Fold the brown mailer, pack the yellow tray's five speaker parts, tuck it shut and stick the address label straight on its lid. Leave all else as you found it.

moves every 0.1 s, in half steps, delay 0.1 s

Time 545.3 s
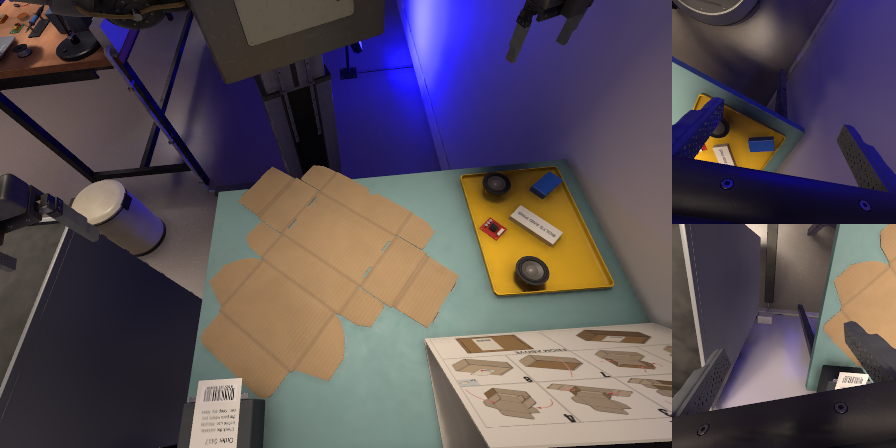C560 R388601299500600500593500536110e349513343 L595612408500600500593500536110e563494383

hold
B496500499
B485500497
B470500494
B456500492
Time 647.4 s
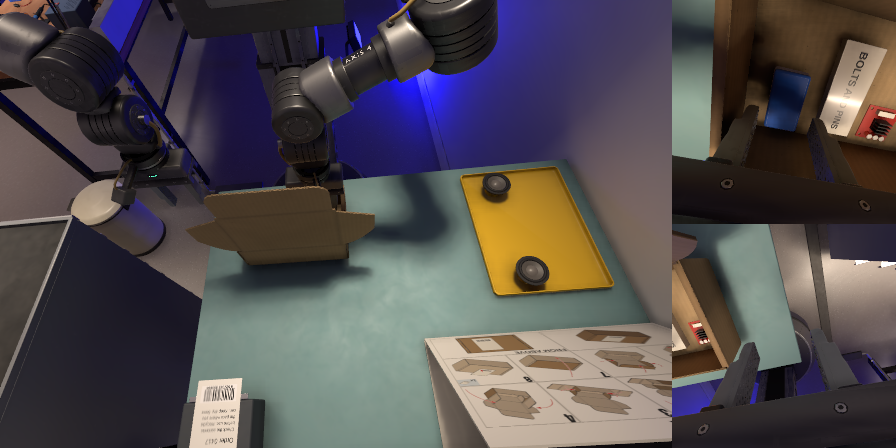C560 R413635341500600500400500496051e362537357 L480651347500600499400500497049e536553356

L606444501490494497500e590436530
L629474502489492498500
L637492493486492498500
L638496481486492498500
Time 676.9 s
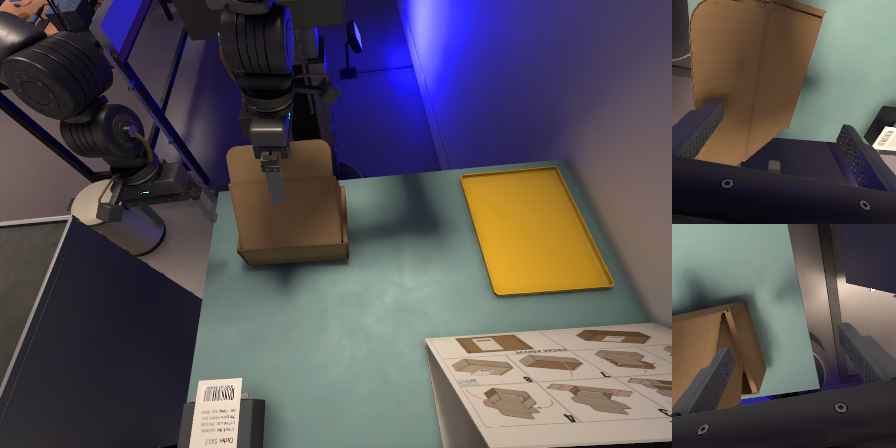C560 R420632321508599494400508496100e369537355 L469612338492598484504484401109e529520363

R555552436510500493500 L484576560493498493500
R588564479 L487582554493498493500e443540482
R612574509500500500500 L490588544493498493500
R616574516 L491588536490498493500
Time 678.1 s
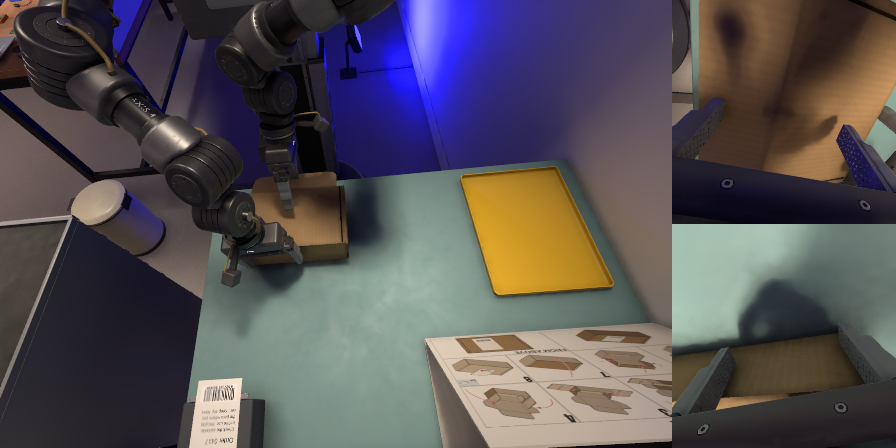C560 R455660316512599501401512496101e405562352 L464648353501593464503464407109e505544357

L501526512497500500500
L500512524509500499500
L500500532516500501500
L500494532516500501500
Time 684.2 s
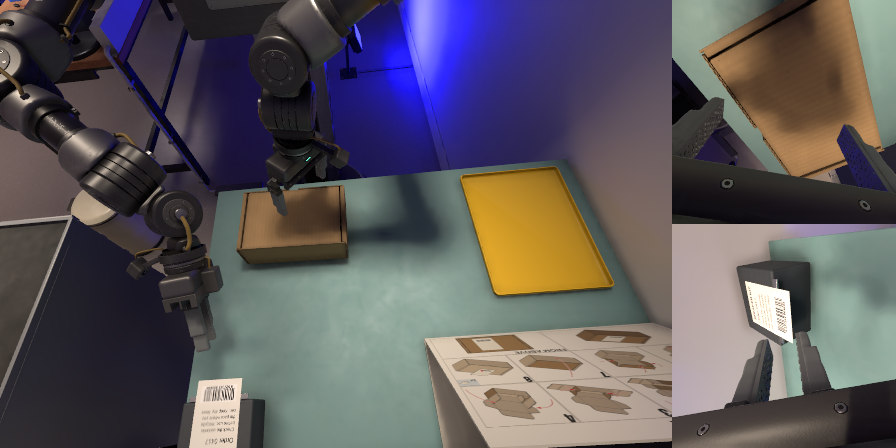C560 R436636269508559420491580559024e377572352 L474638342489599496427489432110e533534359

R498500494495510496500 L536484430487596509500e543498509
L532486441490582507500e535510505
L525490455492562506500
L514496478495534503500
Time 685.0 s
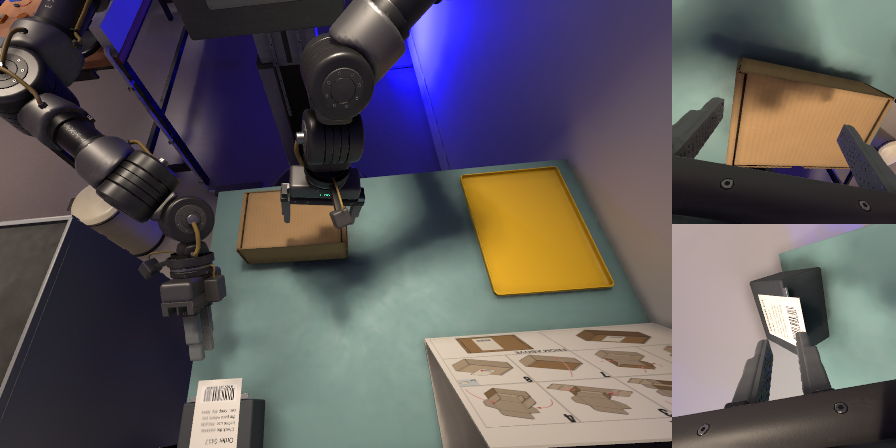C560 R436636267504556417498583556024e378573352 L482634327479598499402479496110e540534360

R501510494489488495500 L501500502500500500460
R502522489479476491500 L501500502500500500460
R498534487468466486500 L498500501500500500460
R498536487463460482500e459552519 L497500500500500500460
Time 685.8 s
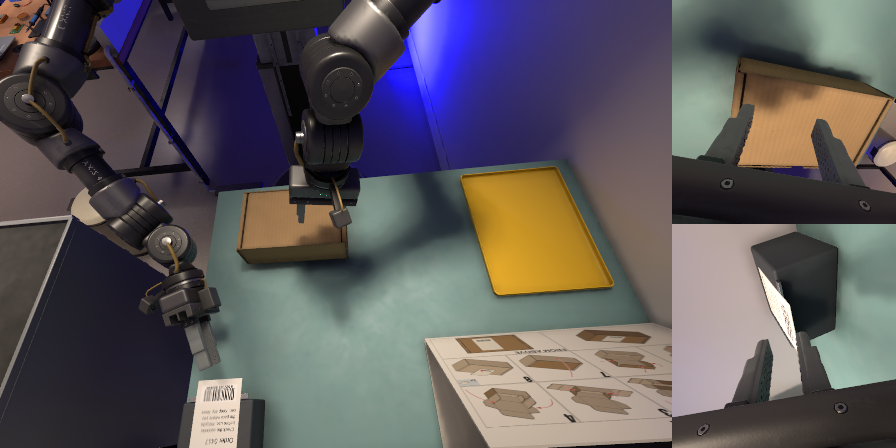C560 R436647263545521413497597522024e372595359 L482634327479598499402479496045e540534360

R519512465480482492500
R522508465 L501500502
R514504475
R506502488
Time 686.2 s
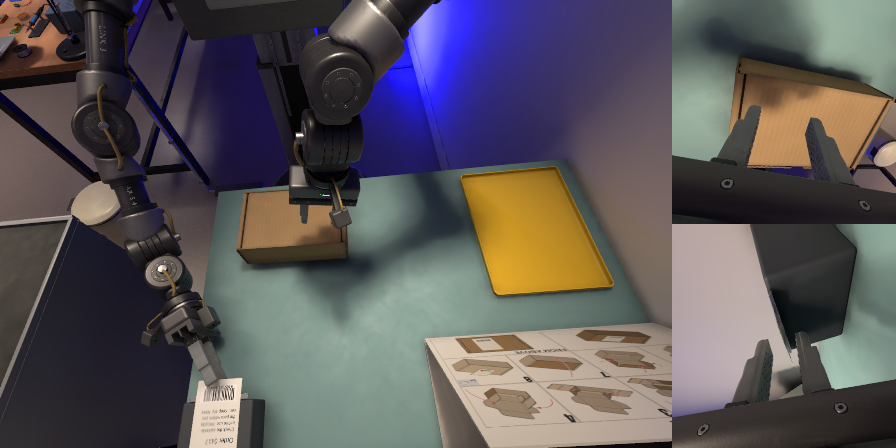C560 R439649256555509417500599511024e391609365 L482634327479598499402479496045e540534360

hold
hold
hold
hold
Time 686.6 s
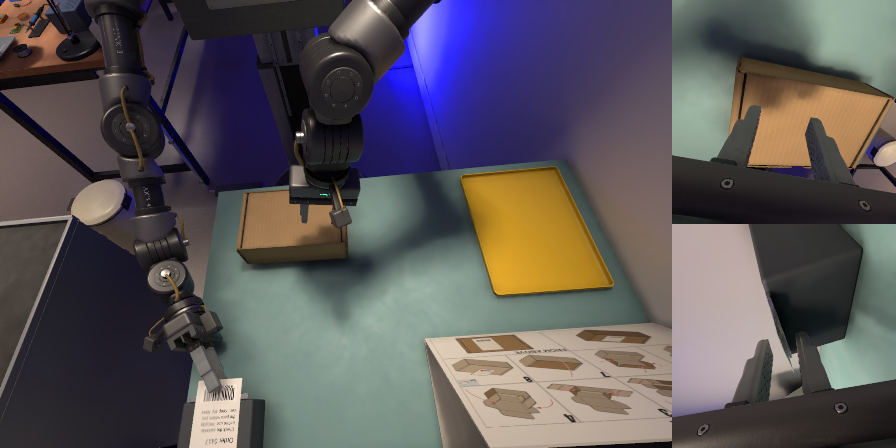C560 R439649255555509417500599511024e393610366 L482634327479598499402479496045e540534360

hold
L501500502
L501500502
hold
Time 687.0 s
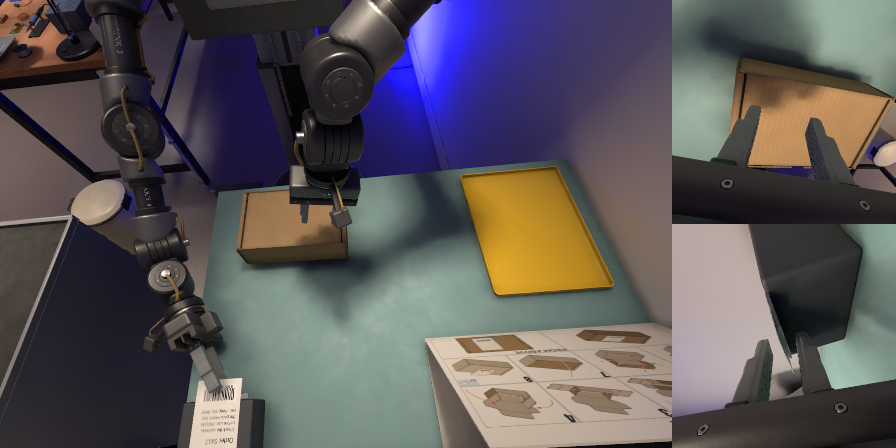C560 R439649255555509417500599511024e393610366 L482634327479598499402479496045e540534360

hold
R500500500500500500476
hold
hold
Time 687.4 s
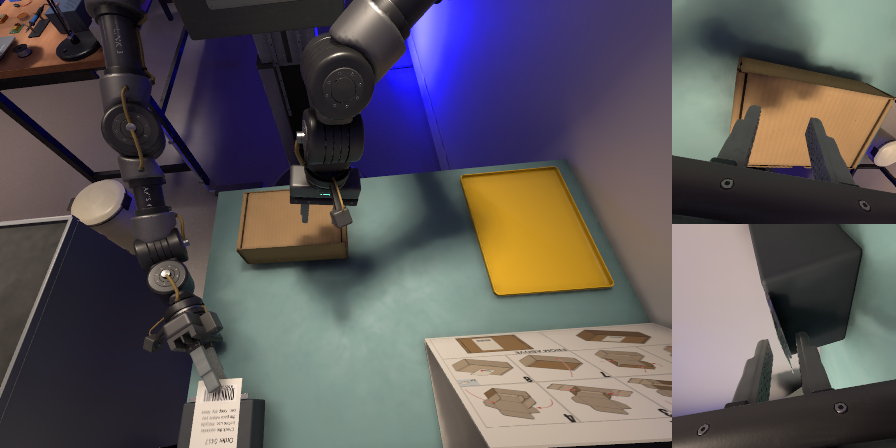C560 R439649255555509417500599511012e393610366 L482634327479598499402479496045e540534360

hold
hold
hold
R501502502
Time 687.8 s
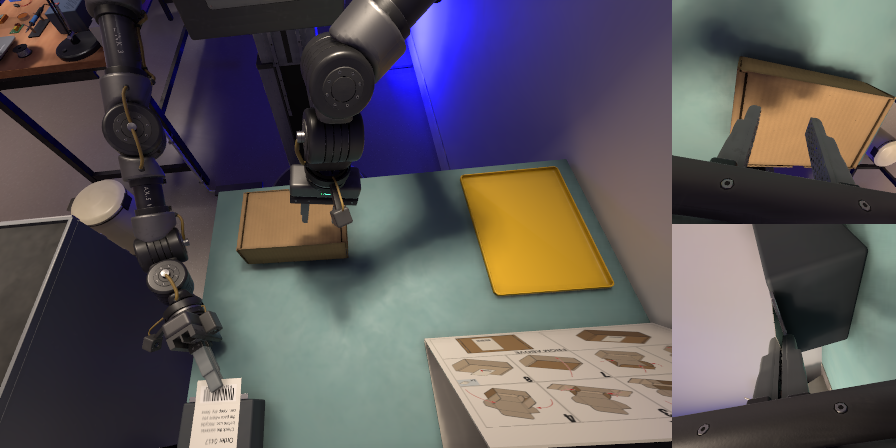C560 R439649255555508417500600510000e393610366 L482634327479598499402479496045e540534360

R501490509
R502474516
R502448528503498500500
R507428534503498500500
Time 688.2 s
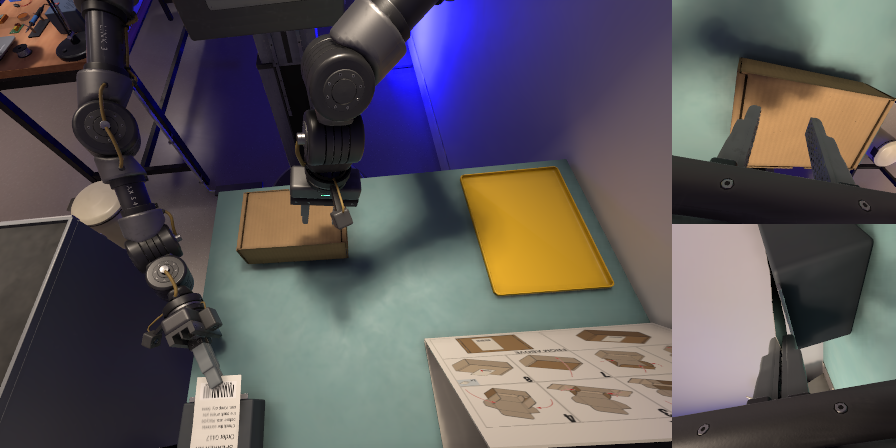C560 R440644258554509417500599511000e380600361 L482634327479598499402479496045e540534360

R512414545506500501500
R521422561
R525444588
R528476612
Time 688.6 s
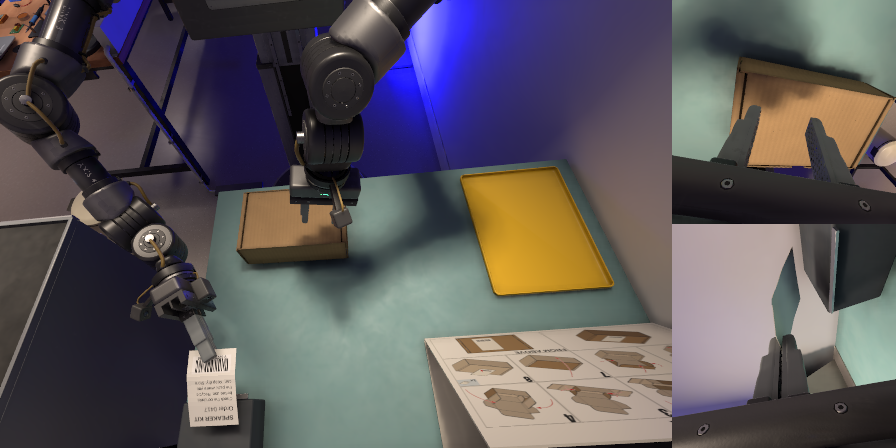C560 R443630269554512417499599513000e365584357 L482634327479598499402479496045e540534360

R527492625497500500500e452514519
R527496628e465534523
R526498626494500499500e476538522
R529496627e493542517
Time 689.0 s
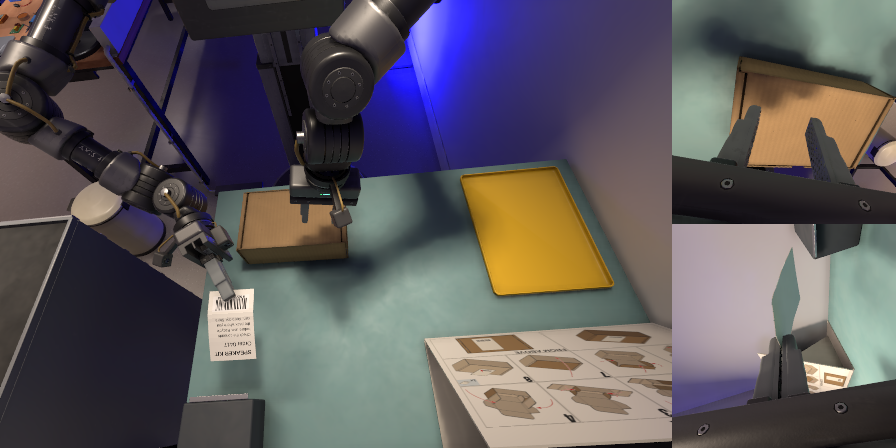C560 R448629294554511416499599512000e357588361 L482634327479598499402479496045e540534360

R530500628e508556519
R530500628496500498500e514574527
R529500627e515602546 L500498500
R527500625494502499500e513634574
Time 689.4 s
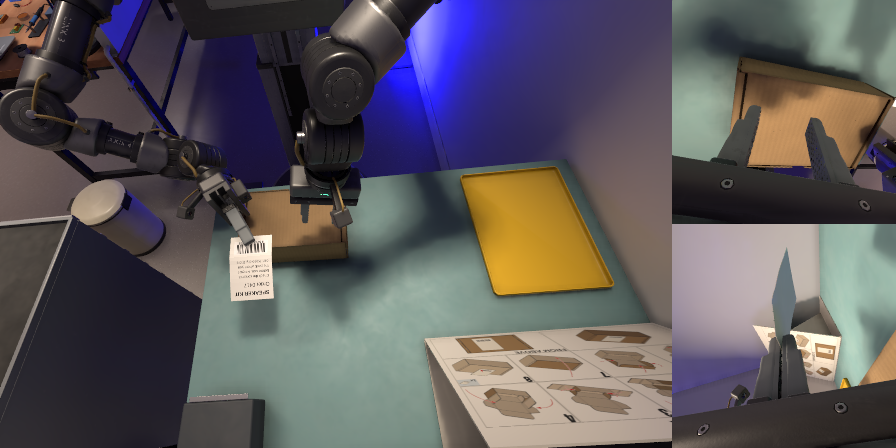C560 R453629319554509416499599510000e358601366 L482634327479598499402479496045e540534360

R527498628e517656603
R523504623494502499500e522658629
R523520611492502499500e523642640
R518540588487502499500e519614638
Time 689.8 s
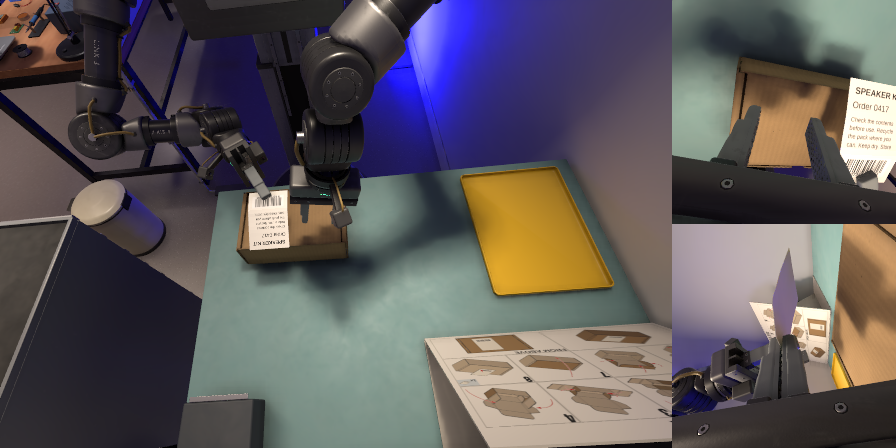C560 R458630342553507416499600508000e362629388 L482634327479598499402479496045e540534360

R510554552486502498500e507572603
R503554522487500499500
R500534503492500499500
hold
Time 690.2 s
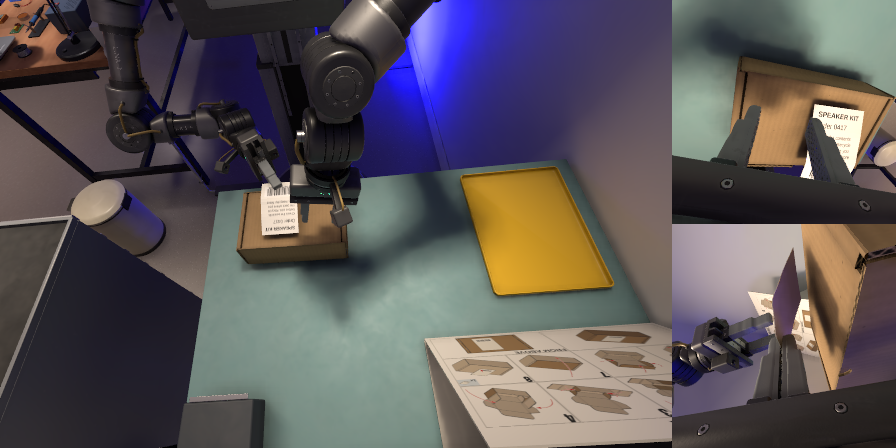C560 R459639349553500415500600500000e362639402 L482634327479598499402479496045e540534360

hold
R501500502
L500500500500500500488
R502508499503500500500 L480504499499500496500
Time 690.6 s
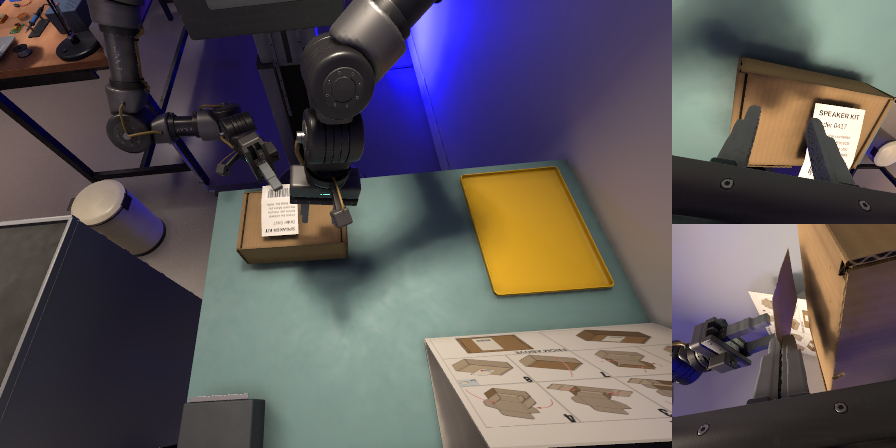C560 R460639349553500415500600500000e362639402 L482634327479598499402479496045e540534360

R503518498 L453512499501500487500
R502524496508500501500 L418518499501500477500
R497522500514500500500 L394524499501502470500
R497516500522500499500 L402540501500502473500
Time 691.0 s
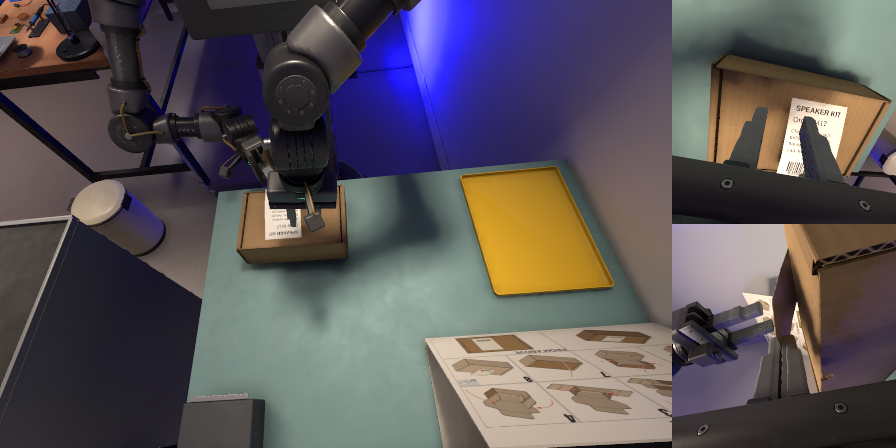C560 R460643348553505415500600505000e363639402 L469637327492600500400492497033e519535357

R498514501524500500500 L434562500500500483500
R503510500520500501500 L474562498500500493500e449560494
R504506499514500502500 L497550500e484548494
R504502499 L504526499
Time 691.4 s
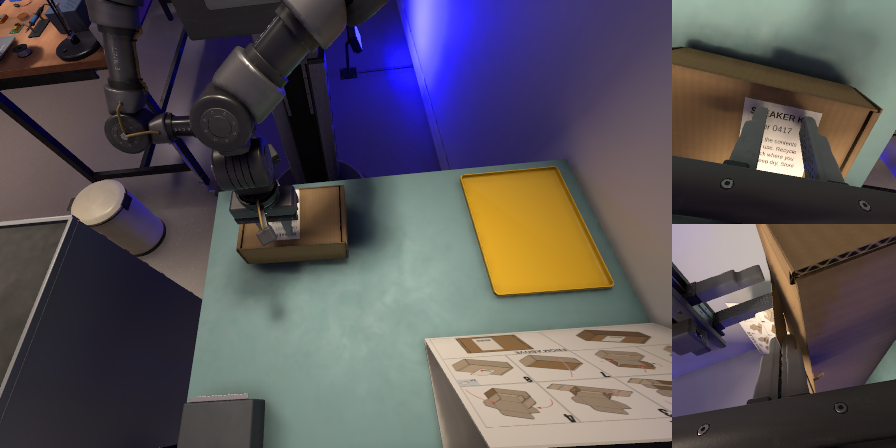C560 R460645348553516416500598519000e362638401 L460648327500600500400500497033e505545356

L501510502
hold
hold
hold
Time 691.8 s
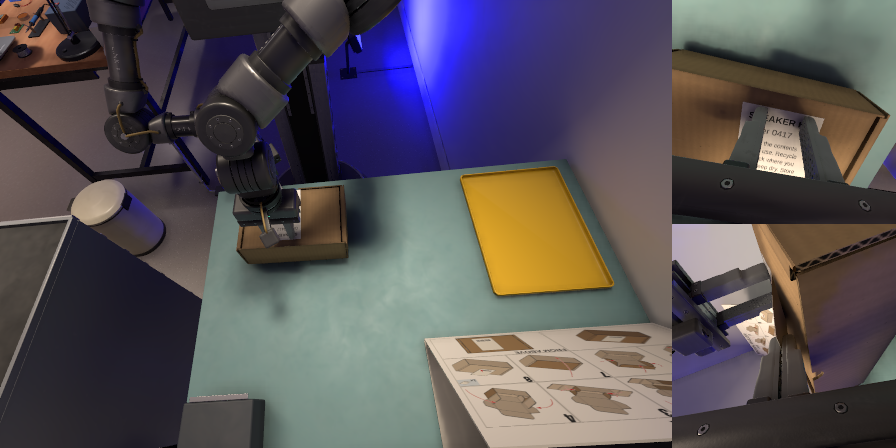C560 R460645348553517417499598519000e362638401 L460648327500600499400500497033e505546356

R500500500500500500510
R499498498500500500509
hold
R498496501
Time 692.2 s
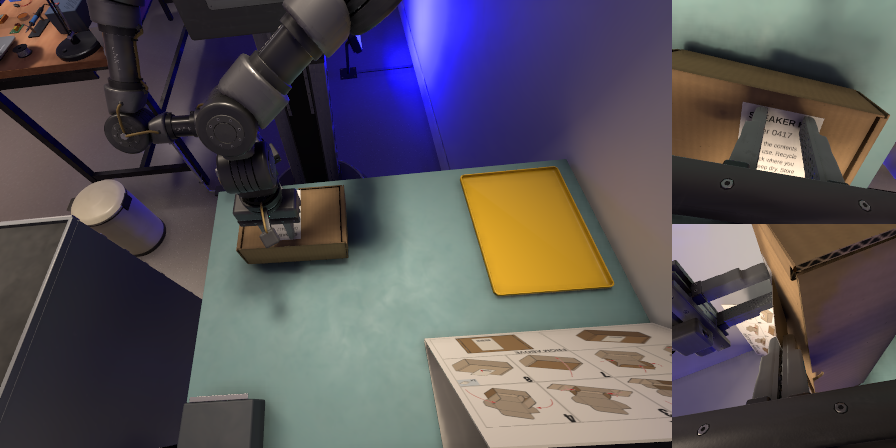C560 R460645348553517417499598519009e362638401 L460649327500600499400500497033e505546356

R497496507
R497496517 L500506503
R486492532 L499492513
R470488544 L499482523
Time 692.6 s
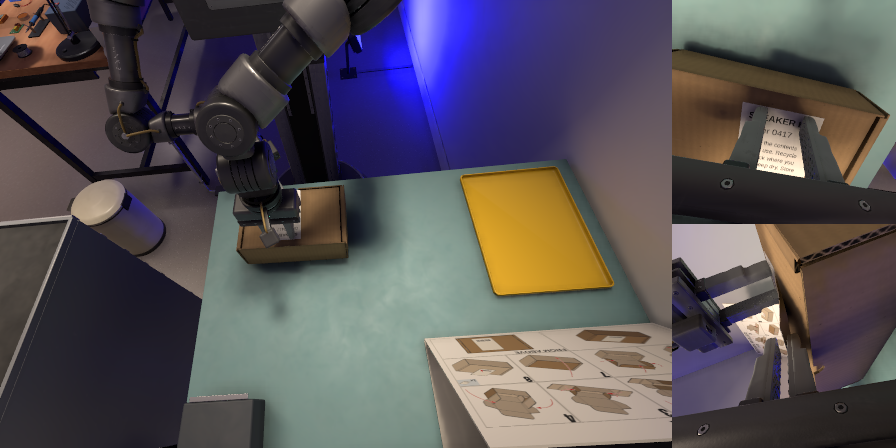C560 R459644351553517417499598519009e362639403 L460648327500600500400500497033e505546356

R433480530e439486521 L500494527
R401474509e403458505 L500516524
R381468488502500499500e379434495 L499522516
R384472484e378424498 L497510507
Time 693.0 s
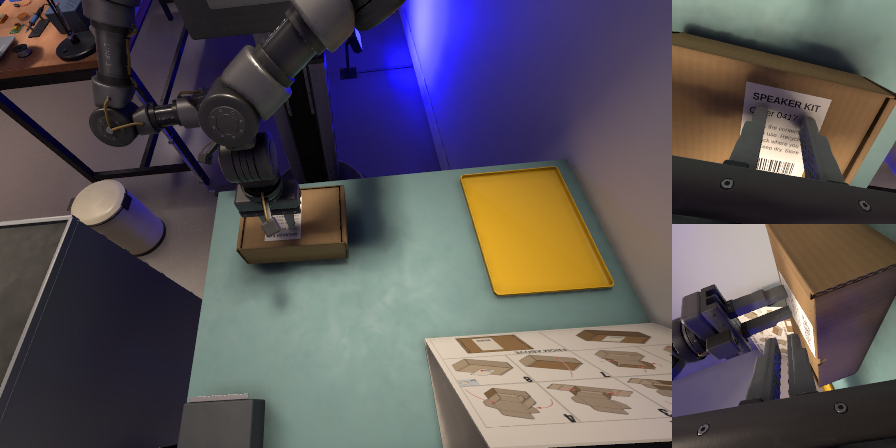C560 R442639355553517417499598520009e345633406 L460649332500600499400500497033e507545356

R402476486e398428501 L498492514
R430482491e426442503 L498482526
R463490497500500500500 L501492529
R487496499 L500516524
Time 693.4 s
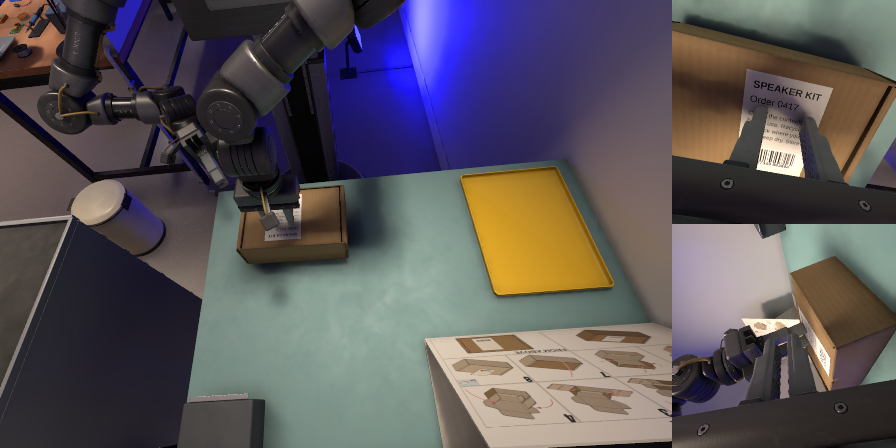C560 R427636353553518417500598521009e330622406 L460647335500600500400500497033e508543356

L500524514
R500500497 L502510506
L500492514
L500480527
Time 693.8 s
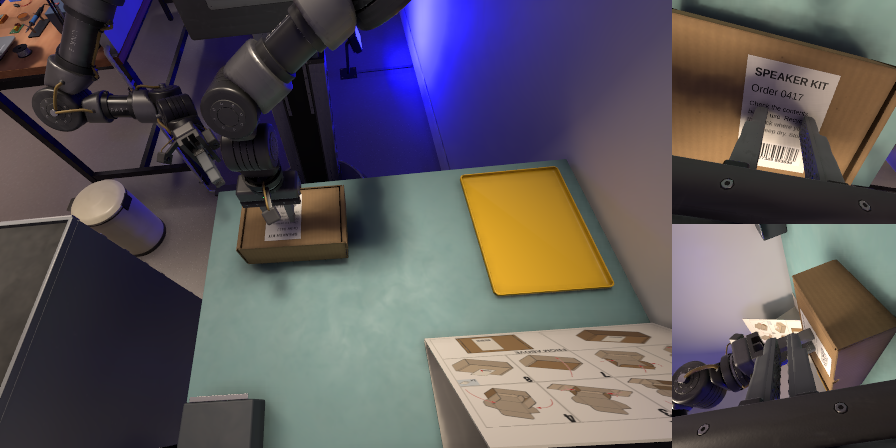C560 R427636353553518417500598521009e329622406 L460649338500600500400500497033e508544356

L499492530
L500516524
L500526514
L500510507
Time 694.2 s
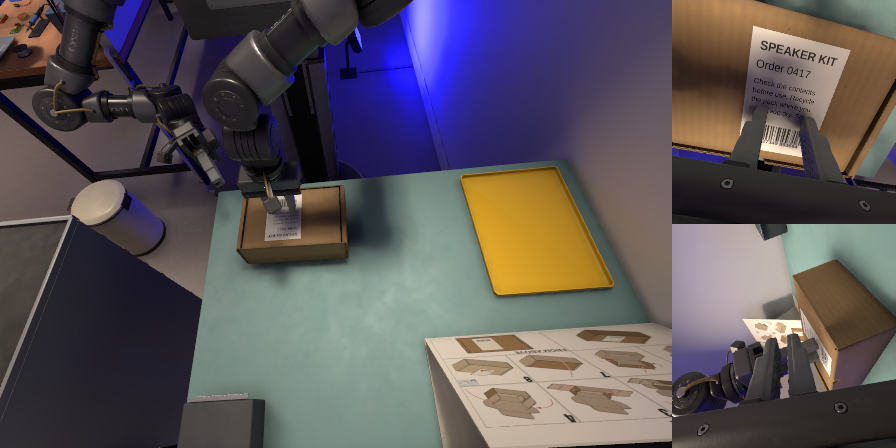C560 R427635353553518417499598521009e329622406 L460649342500600499400500497033e509544356

L499490516
L500480527
L498492528
L500516524
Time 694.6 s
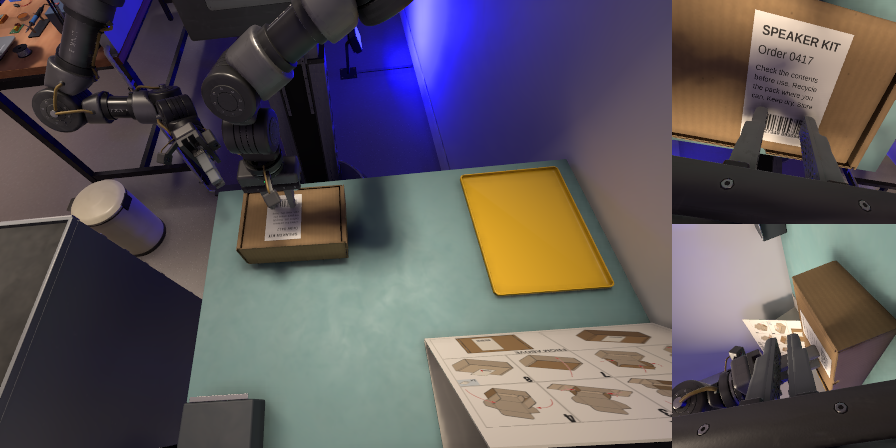C560 R427636353553518417500598521009e329622406 L460647346500600500400500497033e510543356

L499524516
L501514504
hold
hold
R479496495500500500540 L503480500502500499540
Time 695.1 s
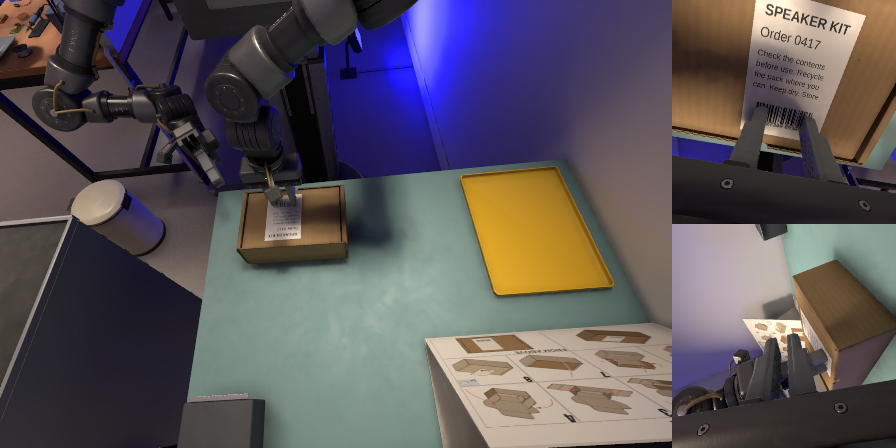C560 R427636353553518417499598521009e329622406 L460649348500600499400500497033e510544356

R461492491500500500540 L510452497502500499540
R448486488500500500540 L543430494500500500540e550440509
R449486490500500500540 L580430495500500500540e584436512
R450486489500500500540 L610438496501500502540e608442517
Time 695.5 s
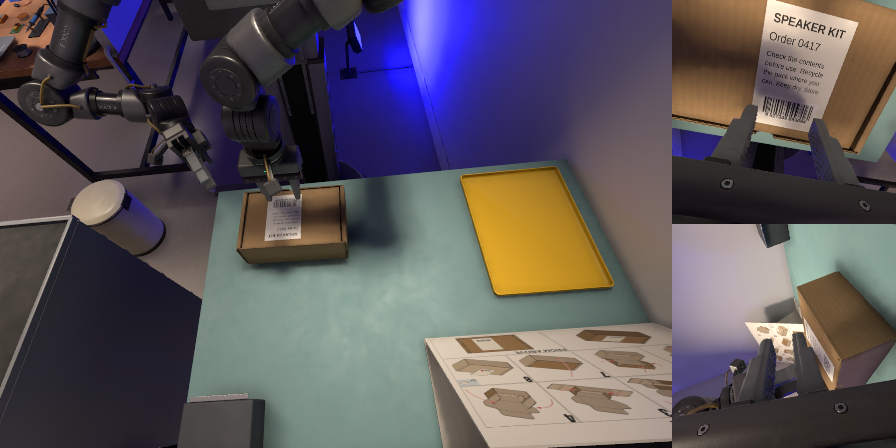C560 R419634351553518417500598521032e321613408 L465640347500600499400500497065e518535357

R458490488500500500540 L623448494501500502538e615452524
R473492492500500500540 L625454493e615456531
R489496498500500500540 L620454493
R497498500500500500527 L619454494
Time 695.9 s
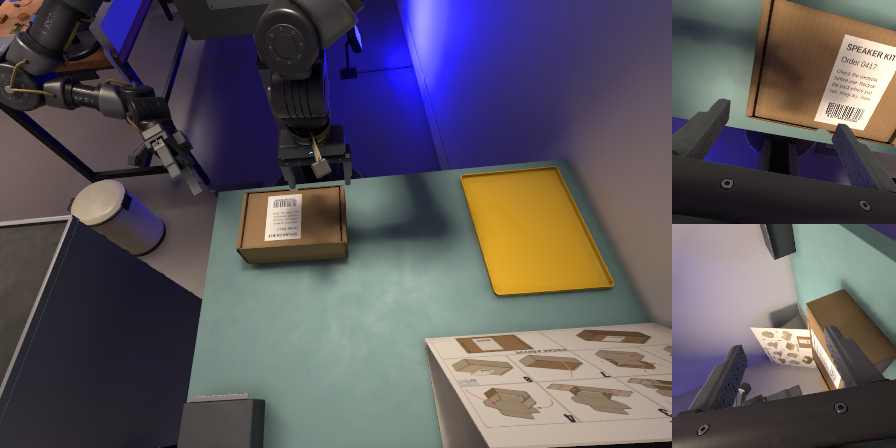C560 R412632349553518417500598521090e315607409 L488630346499600500400499497110e541526363

L619456494
L599464494
L574474497
L538486498
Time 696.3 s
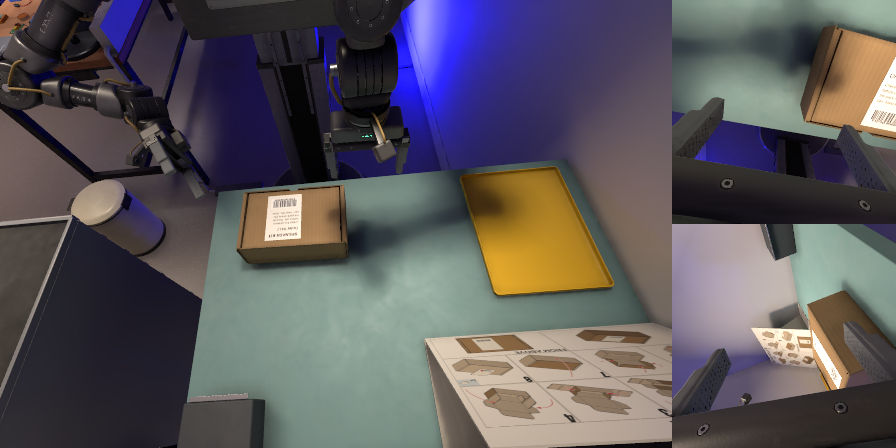C560 R412632349553518417499598521110e315606409 L509622345499600500400499497110e558522371

L513494498
R498502501
hold
hold
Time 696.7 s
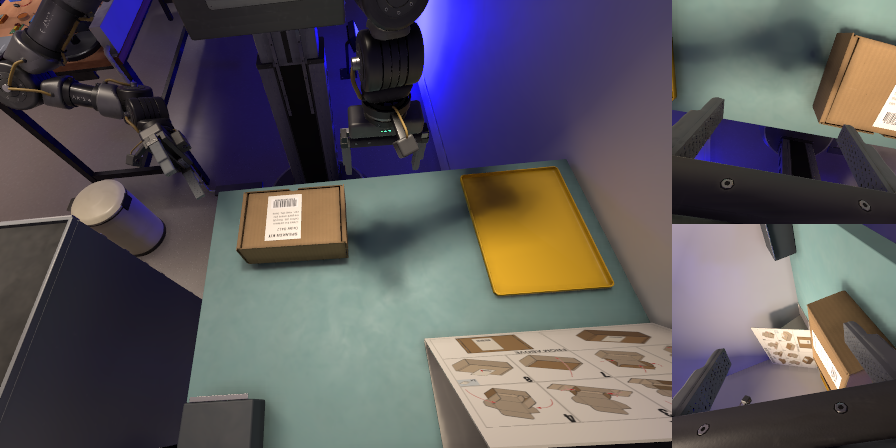C560 R412632349553518417500598521110e315607409 L512621345500600500400500497110e560521372

L501500502
hold
hold
hold
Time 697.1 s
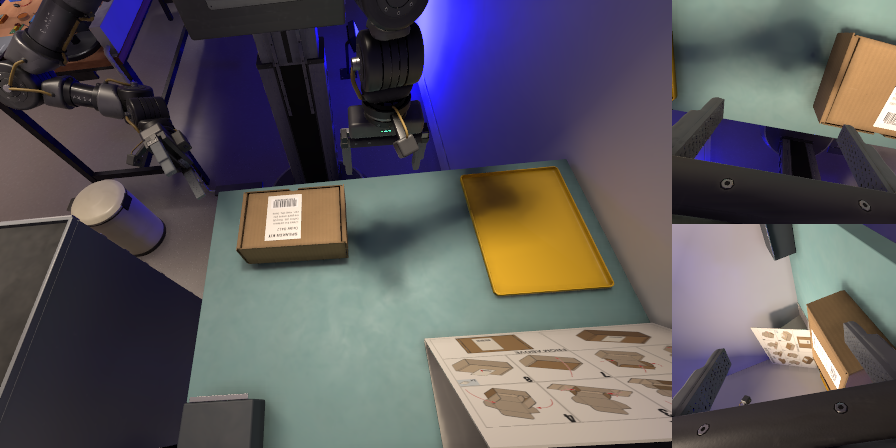C560 R412632349553518417499598521110e315607409 L513621345500600500400500497110e560521372

hold
hold
hold
hold
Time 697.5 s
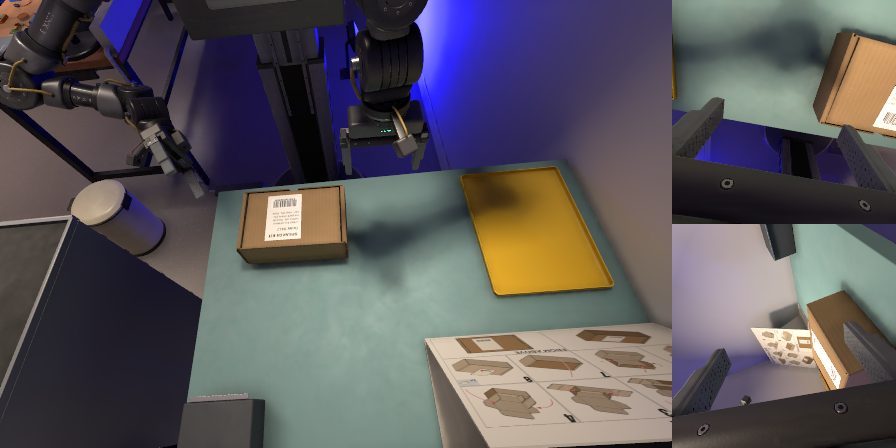C560 R412632349553518417499598521110e315607409 L513621345500600500400500497110e560521372

hold
hold
hold
hold
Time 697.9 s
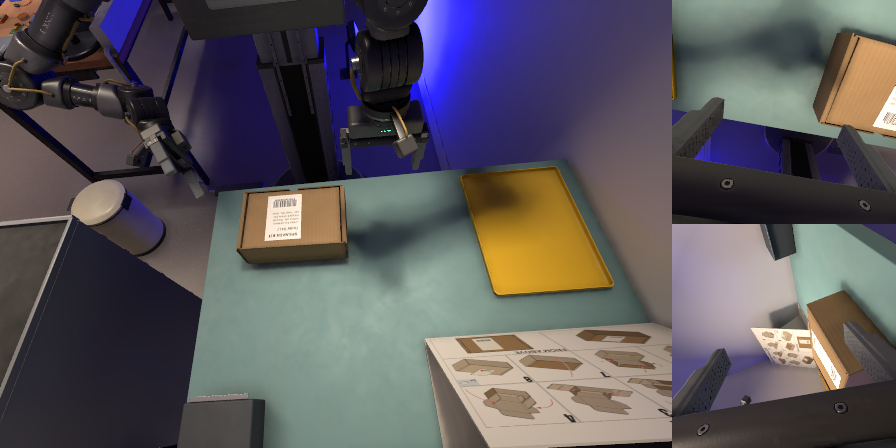C560 R412632349553518417500598521110e315607409 L512621345500600500400500497110e560521372

done
